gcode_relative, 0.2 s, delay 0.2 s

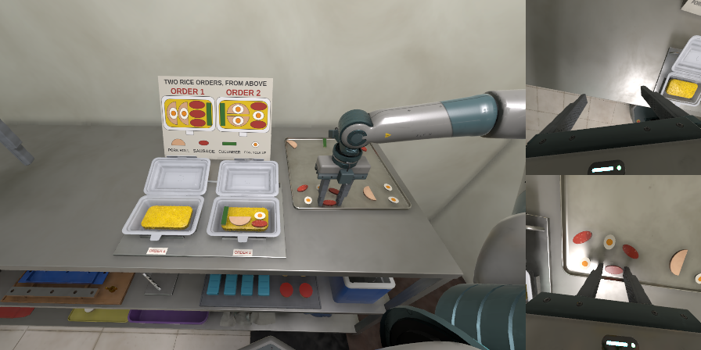R 456 -360 837, 0 0 -100, -32 -95 0, 47. L 645 427 1053, 0 0 -100, 0 -100 0, 128. Base. Head -19 44. Camera 133 -27 1347, 68 -23 -69, -32 -95 0

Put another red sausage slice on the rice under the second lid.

T1 G91 G1 X0.0 Y0.0 Z0.0 A0.2 B0.1 C0.0 S41.5
